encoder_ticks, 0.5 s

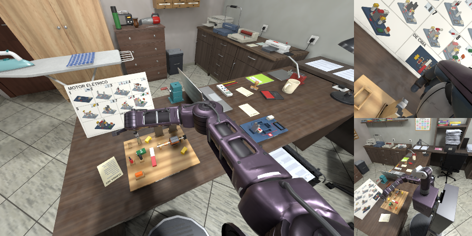R joints 79 7 -99 80 45 -65 76, 560 100 101, -1 1 -100, 98 18 -1, 27, tips 13 12 105, 12 67 105, 6 37 62, -8 34 56, -17 33 50. Torso joints 661. Base. Head -13 46. Camera 130 -18 613, 68 -15 -72, -22 -98 0
2946,2124,925,2954,2557,1309,2918,27,13,12,105,12,67,105,6,37,62,-8,34,56,-17,33,50,661,0,0,2048,1905,2569

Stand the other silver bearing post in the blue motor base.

2907,2117,915,2925,2527,1338,2921,27,13,12,105,12,67,106,6,37,62,-8,34,56,-17,33,50,661,0,0,2048,1905,2569
